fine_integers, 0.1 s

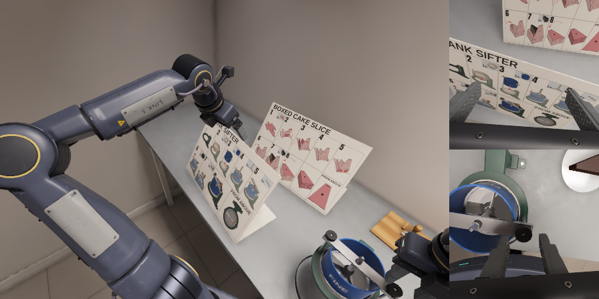R 341 -171 258, 0 1 -100, -6 -100 -1, 38. L 460 329 358, 49 -9 -87, -17 -98 0, 110. Base. Head 35 42. Camera 40 49 722, 61 43 -67, 57 -82 0
34091,-17056,25788,-31347,915,73,3774,46025,32887,35751,29816,-2618,7991,11000,0,0,0,6121,7315

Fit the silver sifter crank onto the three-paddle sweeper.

34826,-15198,28633,-31364,-867,-781,6074,46009,32887,35762,29819,-2621,8000,11000,11,6,1,6116,7315
